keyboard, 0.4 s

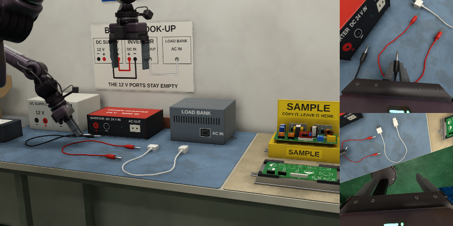R -123 125 1200, 0 100 0, 81 0 -59, 110. L -369 412 1497, 50 87 2, 5 -1 -100, 15. Base. Camera 468, -1 23 97, 100 4 0

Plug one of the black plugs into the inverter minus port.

L> d20 r21 w16 q22 x14
